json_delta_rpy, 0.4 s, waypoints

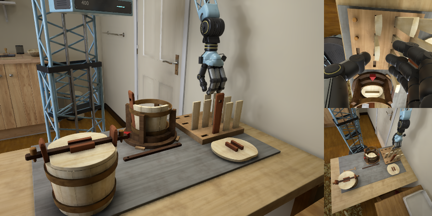R 635 287 199, 5 -2 -100, 94 -35 5, 30, tips 0 -27 176, 30 37 178, 0 26 178, -30 36 178. Base. Camera 1130 -681 471, -59 73 -34, 77 64 3

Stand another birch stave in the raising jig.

{"arm": {"position": {"x": 0.9, "y": 0.4, "z": -28.4}, "rotation": {"roll": 0.2, "pitch": -0.3, "yaw": -0.3}, "thumb": {"thumb_x": 0.0, "thumb_y": 0.1, "thumb_z": 0.1}, "index": {"index_x": 0.0, "index_y": 0.3, "index_z": 0.6}, "middle": {"middle_x": 0.0, "middle_y": -0.3, "middle_z": -0.4}, "ring": {"ring_x": 0.0, "ring_y": 0.9, "ring_z": -0.3}}}
